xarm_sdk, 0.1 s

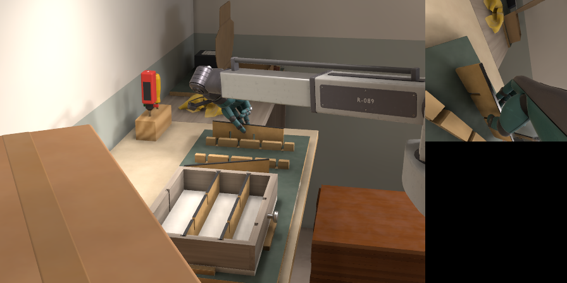R 488 -585 66, -51 21 -83, -34 -94 -3, 23, tips 13 30 122, 21 70 124, 4 65 123, -9 31 78, -18 32 71. Base. Camera 623 1347 745, -2 -94 -35, -100 2 -1
arm.set_servo_cartesian([488.1, -585.0, 66.5, -178.1, 33.6, -18.7])
arm.set_gripper_position(207)
arm.move_thumb(12.9, 29.8, 122.3)
arm.move_index(21.1, 69.9, 123.6)
arm.move_middle(4.2, 65.1, 122.8)
arm.move_ring(-8.5, 31.4, 78.5)
arm.move_little(-18.5, 32.0, 71.0)
base.move(0.0, 0.0, 0.0)

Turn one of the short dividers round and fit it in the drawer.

arm.set_gripper_position(43)
arm.move_thumb(14.9, 41.8, 121.3)
arm.move_index(22.1, 60.9, 122.6)
arm.move_middle(4.2, 60.1, 122.8)
arm.move_ring(-8.6, 31.4, 77.8)
arm.move_little(-18.1, 32.2, 70.6)
base.move(0.1, -0.2, 0.0)
